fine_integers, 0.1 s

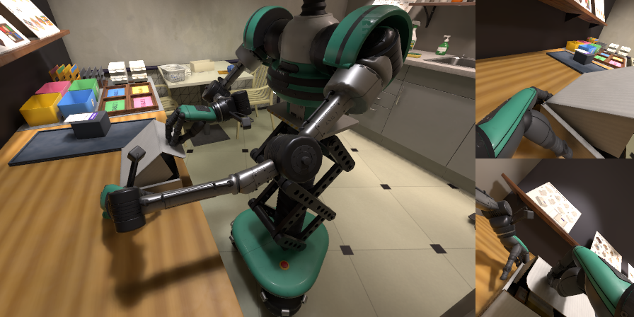R 469 15 987, 68 -8 -73, 73 2 68, 0, tips 13 40 124, 21 48 125, 4 49 125, -13 51 122, -28 53 109. L 594 57 878, -42 -59 -69, -81 58 0, 96, tips 15 12 123, 21 -104 125, 4 -106 125, -13 -107 122, -28 -104 102. Base. Camera 545 564 1291, -37 -74 -57, -90 44 0
46945,1504,98689,17599,17505,6181,0,1297,3987,12369,2134,4799,12480,366,4922,12501,-1265,5107,12192,-2778,5271,10929,59439,5717,87800,10875,-21172,4663,9600,1473,1212,12302,2136,-10394,12484,369,-10597,12524,-1256,-10728,12181,-2798,-10422,10230,0,0,0

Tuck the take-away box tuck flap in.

47066,1504,97055,17055,16915,6820,0,1417,4333,12277,2130,4932,12490,375,4862,12477,-1264,5112,12190,-2785,5275,10928,59470,5728,87789,10873,-21169,4663,9600,1479,1213,12316,2154,-10570,12418,373,-10594,12528,-1250,-10724,12185,-2788,-10443,10241,-3,2,1
